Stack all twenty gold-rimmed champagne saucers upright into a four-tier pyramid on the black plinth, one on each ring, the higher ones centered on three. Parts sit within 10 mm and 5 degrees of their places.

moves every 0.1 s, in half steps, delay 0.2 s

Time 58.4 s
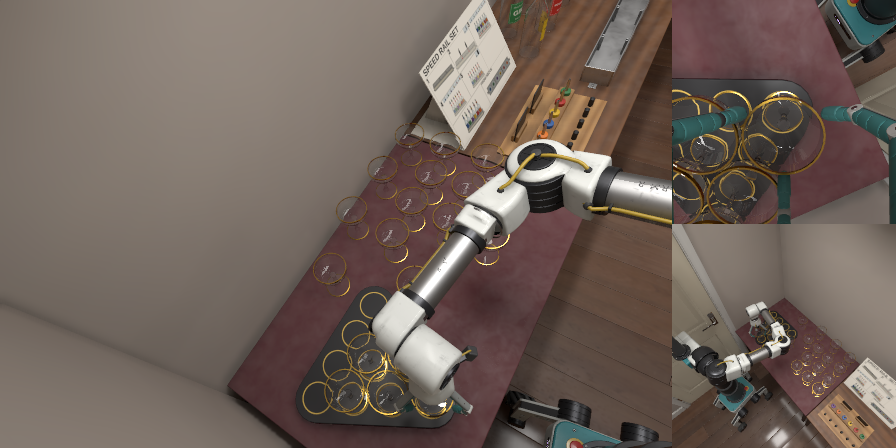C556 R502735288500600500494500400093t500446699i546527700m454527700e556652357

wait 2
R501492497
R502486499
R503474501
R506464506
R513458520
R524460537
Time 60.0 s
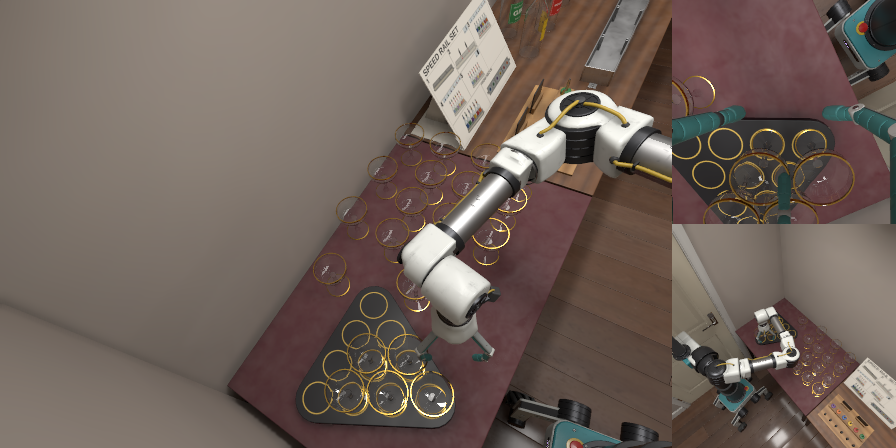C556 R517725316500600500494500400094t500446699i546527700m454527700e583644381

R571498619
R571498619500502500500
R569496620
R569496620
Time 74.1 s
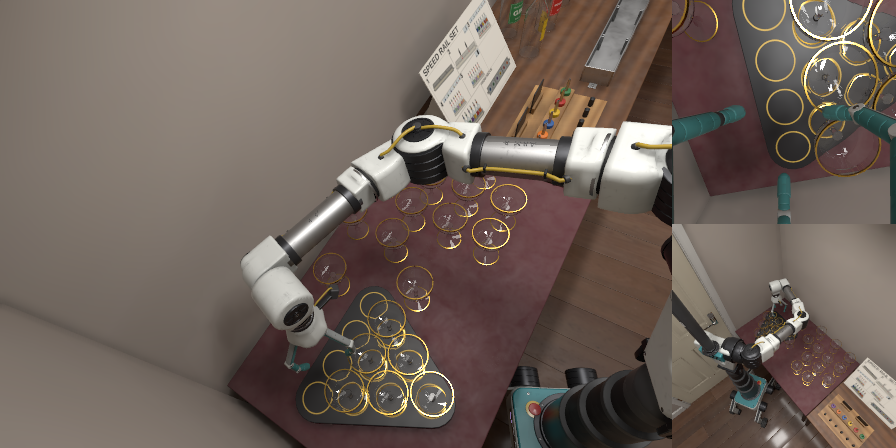C556 R447725313500600500525500403094t500446700i546527700m453527700e511645375

hold
R509494503500502500500
R519492511
R534486523500506500500
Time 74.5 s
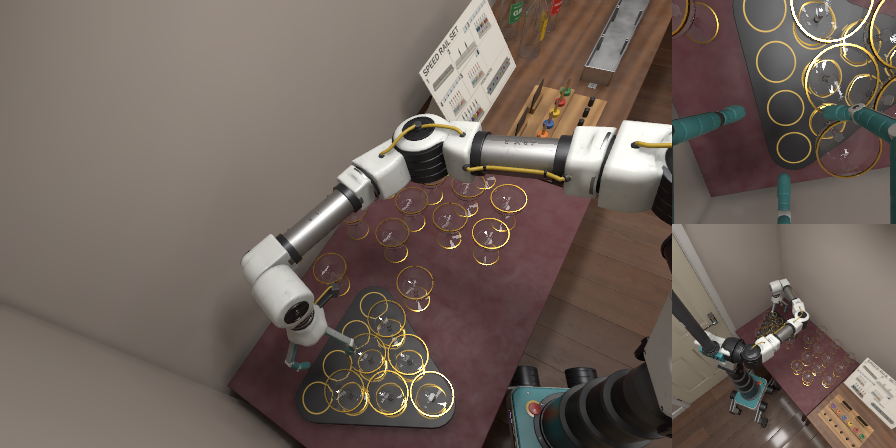C556 R447725314500600500525500403094t500446700i546527700m453527700e511645375

R551482534500508500500
R571476549500514500500
R586472561500516500500
R598472569500518500500
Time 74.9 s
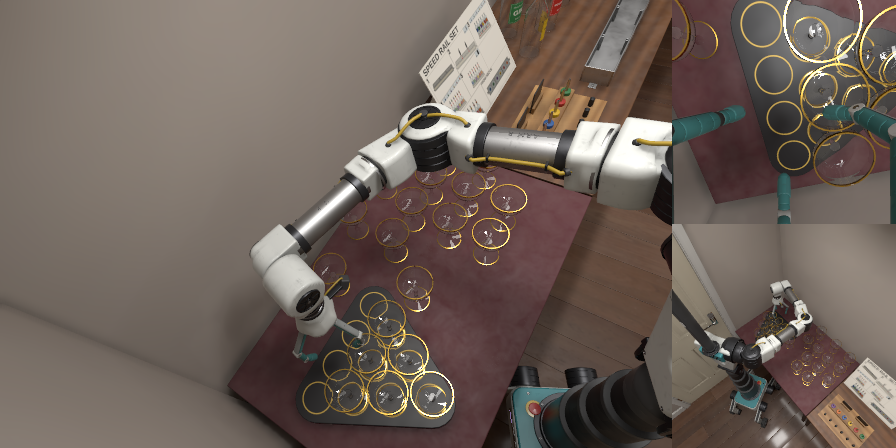C556 R453723318500600500522500402094t500446700i546527700m453527700e514645381

R603478573501518497500
R606488574501518497500
R606496574501520497500
R606508574502520499500
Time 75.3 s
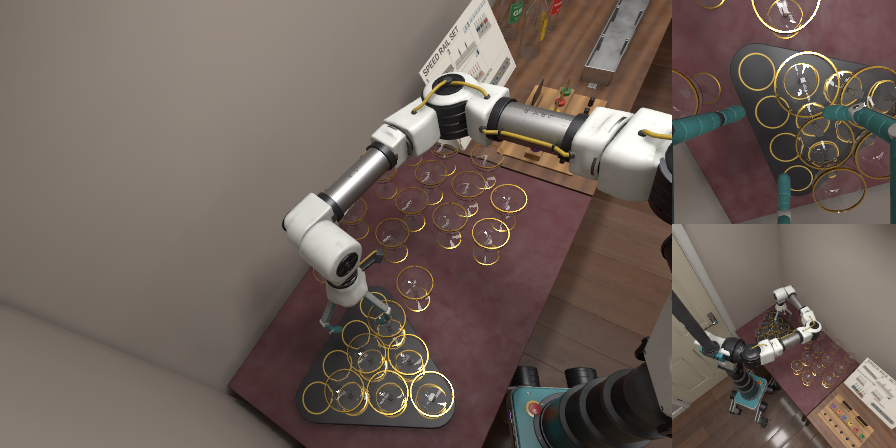C556 R472719332499600500509500400094t500446700i546527700m453527700e530643400

R603518573502520499500
R594532567499518498500
R583540558499518498500
R565542544499516498500
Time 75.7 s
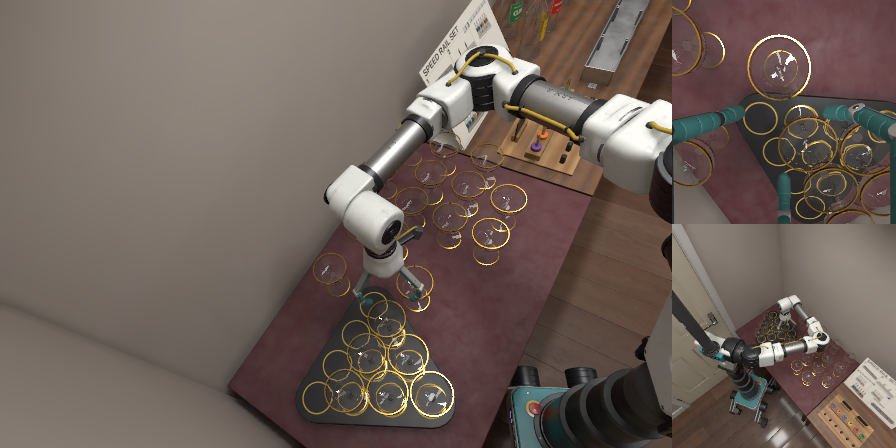C556 R489722345499600500497500400094t500446700i546527700m453527700e547642413

R549540530502512499500
R528534517502508499500
R514526507502506499500
hold
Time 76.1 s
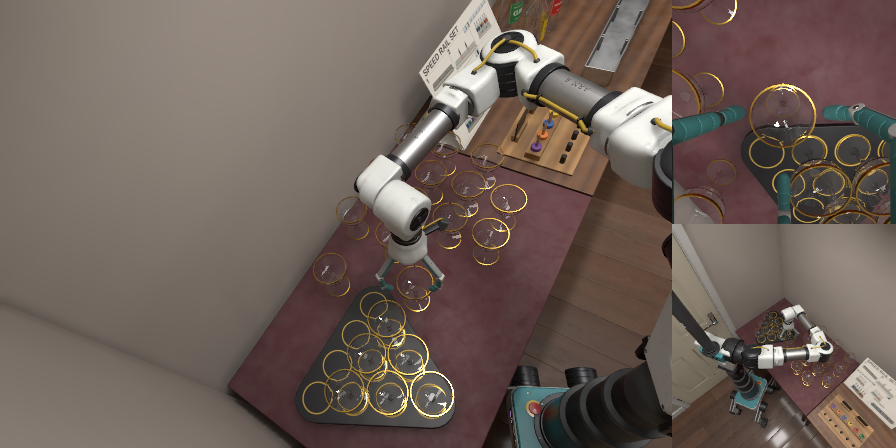C556 R499729352500600500489500401094t500446700i546527700m453527700e557643418

R503506498500502500500
hold
hold
R502498499
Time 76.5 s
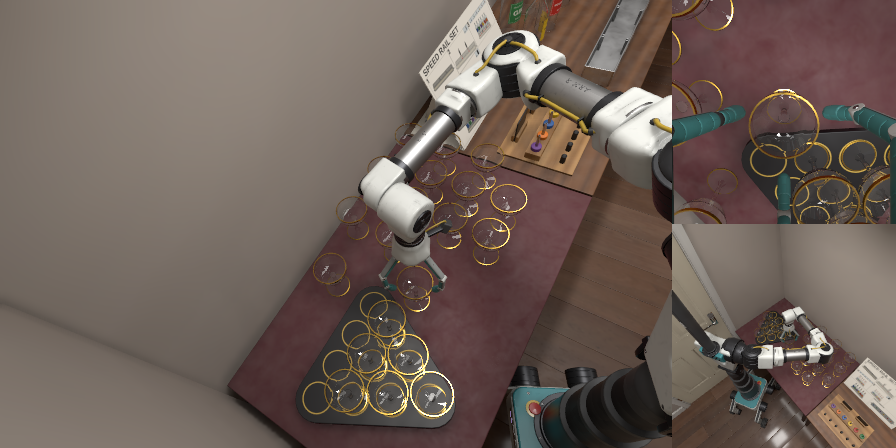C556 R499731353500600500488500401094t500446700i546527700m453527700e557643418

hold
hold
R502498499
R501498502
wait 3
R502510496t500498500i502501500m498501500
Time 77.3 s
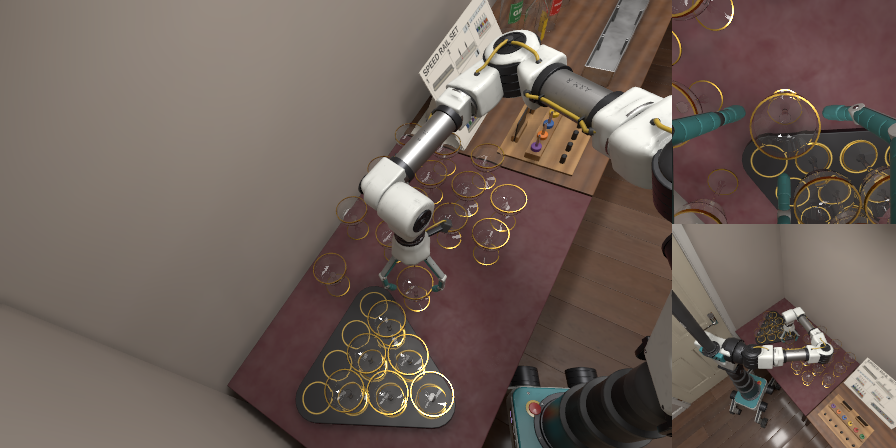C556 R499732353500600500488500401094t500446700i546527700m453527700e558643418

R503524493e496500498
R503534493e495506496
R501534497
R501526497
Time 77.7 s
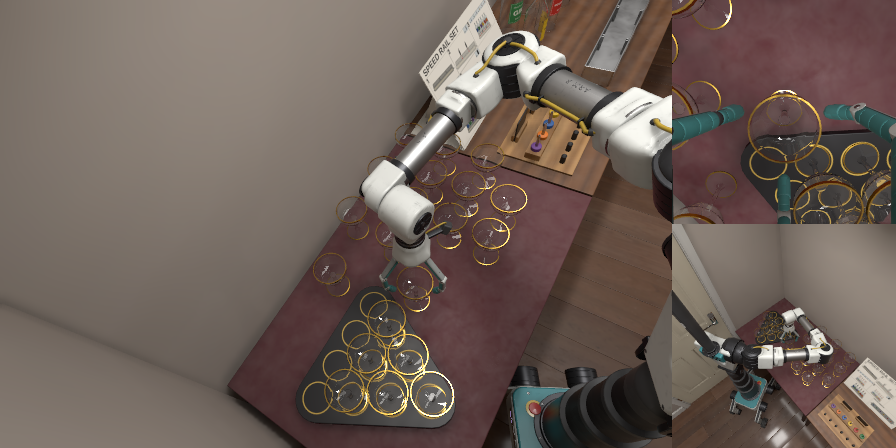C556 R500735353500600500488500401098t500444700i548528700m452528700e557644418

R502518499
hold
hold
hold
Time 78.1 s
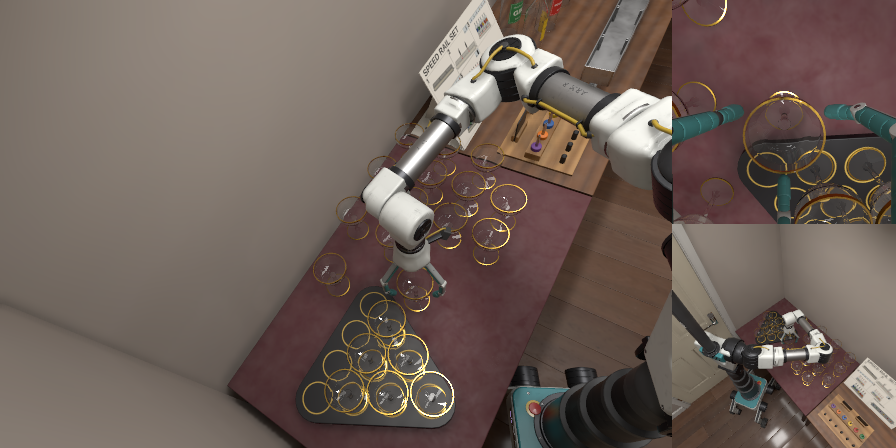C556 R499739353500600500488500401098t500444700i548528700m452528700e557645417

hold
Rt500505500i495497500m505497500
Rt500511500i490494500m510495500
Rt500511500i490494500m510494500
Rt500503500i495497500m505497500
Rt500508498i488493498m511493498
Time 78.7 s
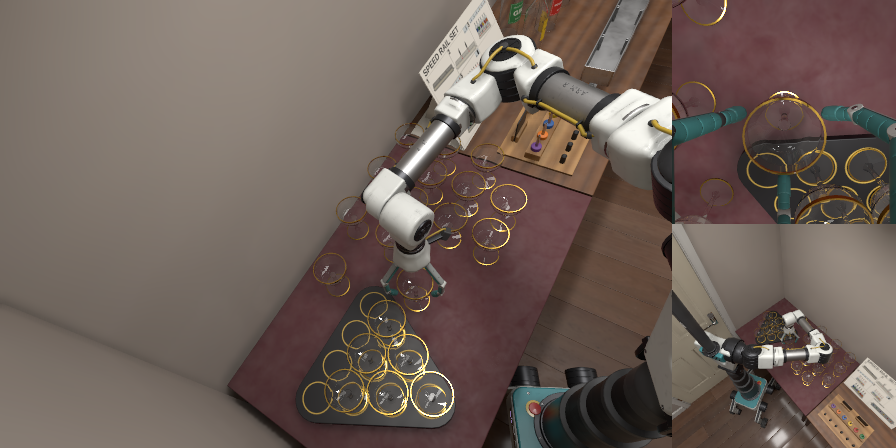C556 R499739353500600500488500401083t500452700i542524700m458524700e557645417

Rt500515497i480488496m520489496
R502492496t500517497i478487496m522488496
R502482496t500516498
R502464496t500515498
R502442499
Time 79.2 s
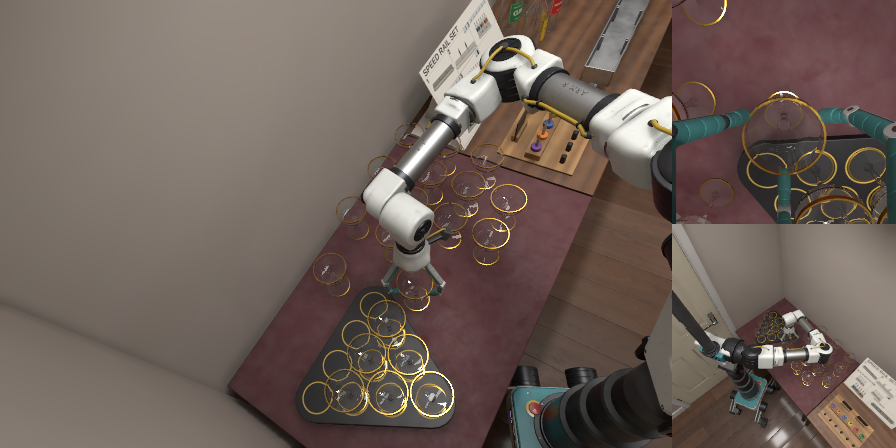C556 R499739353500600500488500401080t500454699i541523699m460524699e557645417

R502416499
R502392499
R501376497500498500500
R498368494
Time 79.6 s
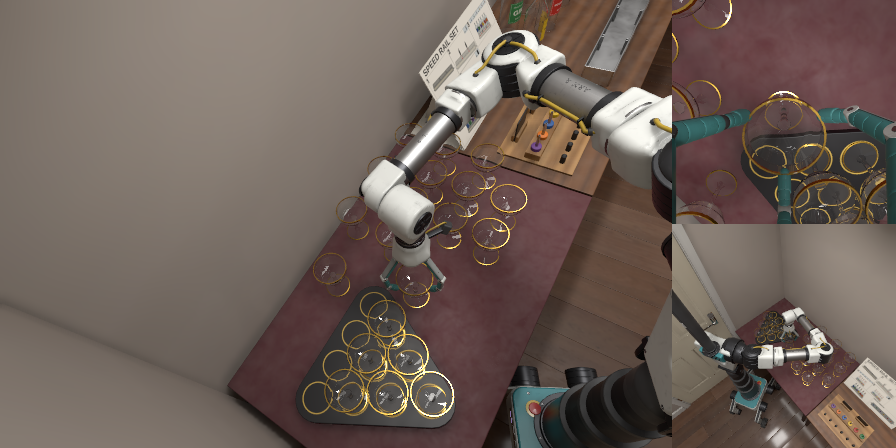C556 R499729353500600500487500401080t500454699i541523699m460524699e558641418

R490374488e486462497
R477386479502498499500e470468491
R458408465502496499500e448474479
R438428450
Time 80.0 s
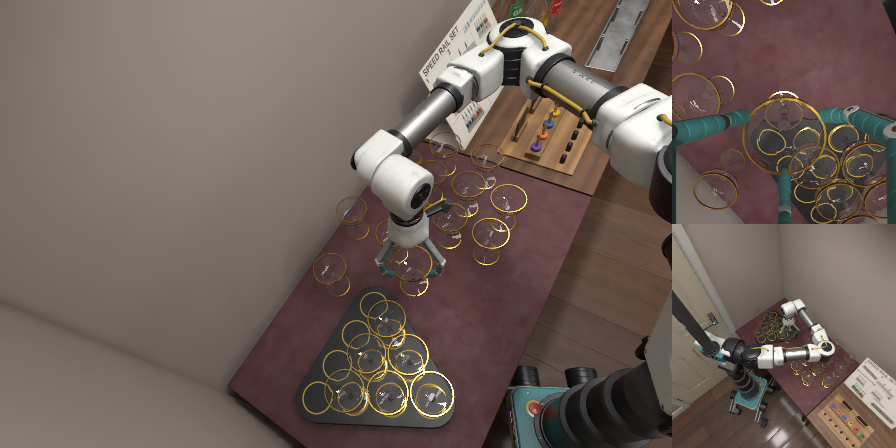C556 R498707352499600500488500401080t500454699i541523699m460524699e556635418

R419448436500496500500
R406462426
R397472420500496500500
R393476417
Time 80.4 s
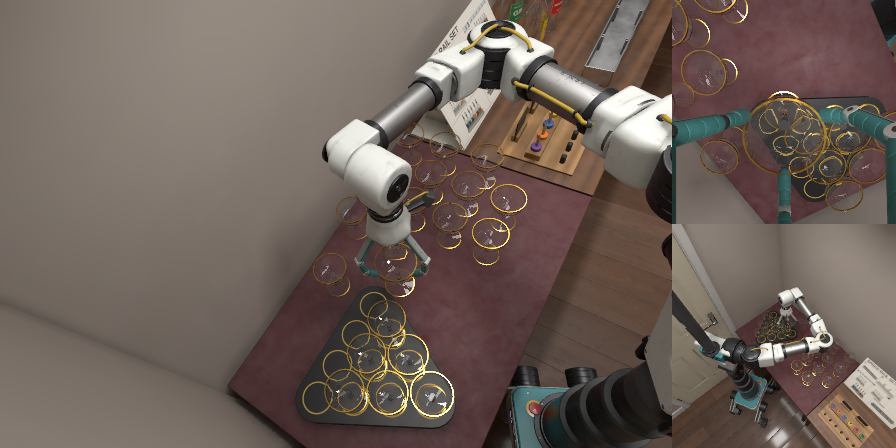C556 R487695344500600500491500400080t500454699i541523699m460524699e540633410

R392478416
R393478415501498502500
R396482418499496503500
R402488423i478489496m521487496
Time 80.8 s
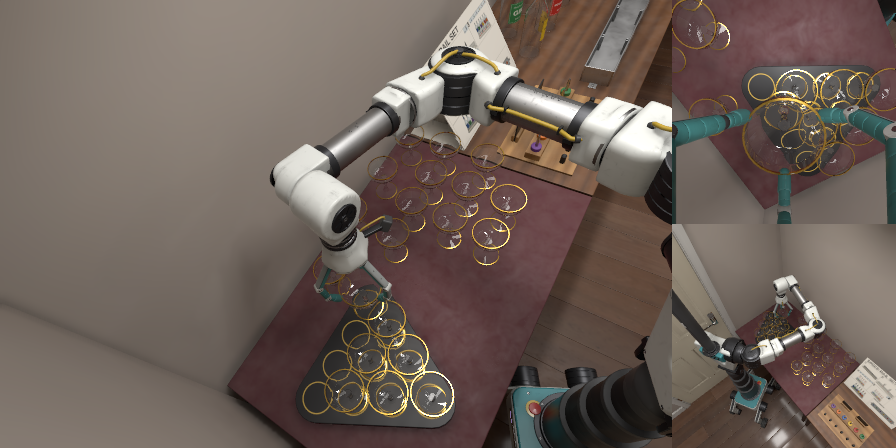C556 R468691329501600500492500400080t500454699i541523699m460524699e522632394

R416508433499496503500
R430530445
R449558459501496502500
R469586475
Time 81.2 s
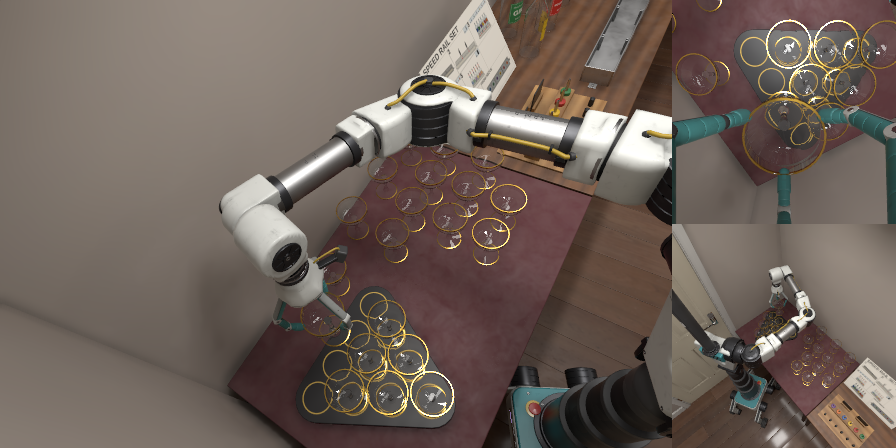C556 R452690318501600500494500400080t500454699i540524699m459523699e513631381

R486608485
R497620495499498503500
R501614497499496503500
R503600498
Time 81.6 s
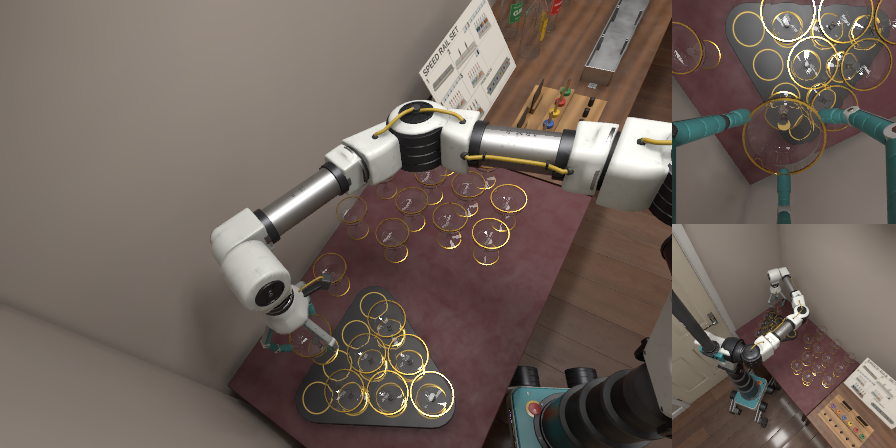C556 R445707312501600500496500400080t500454699i540524699m459523699e509639373

R503578498
R503554498
R502530496
Ri479487496m522488496
